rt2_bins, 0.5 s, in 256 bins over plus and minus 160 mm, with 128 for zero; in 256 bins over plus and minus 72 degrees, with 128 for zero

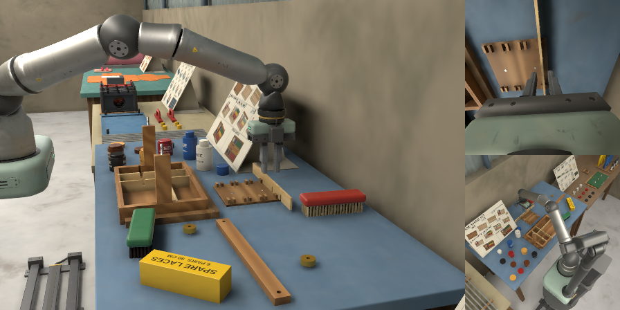R 690 -225 64, 0 0 -100, 100 0 0, 22. Base. Camera 289 -1325 441, 25 93 -28, 96 -26 0

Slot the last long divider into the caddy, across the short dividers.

0 128 128 114 128 128 128 204 128 128 128
